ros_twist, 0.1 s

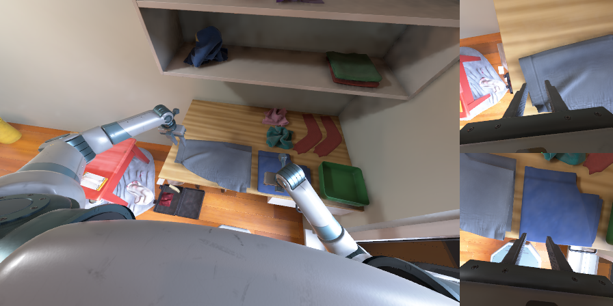R 422 -147 922, 26 0 -97, 0 -100 0, 50. L 598 401 886, 9 0 -100, 0 -100 0, 44. Base. Head 10 58. Camera 123 14 1641, 52 9 -85, 17 -98 0

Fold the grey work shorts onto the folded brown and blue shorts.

right_twist: {linear: {x: 0.000, y: 0.000, z: 0.000}, angular: {x: 0.00, y: 0.00, z: 0.00}}
right_gripper: {position: 0.050}
left_twist: {linear: {x: 0.001, y: 0.002, z: -0.040}, angular: {x: -0.03, y: 0.11, z: 0.09}}
left_gripper: {position: 0.044}
cmd_vel: {linear: {x: 0.000, y: 0.000}, angular: {z: 0.00}}
head: {pan: 0.00, tilt: 0.00}
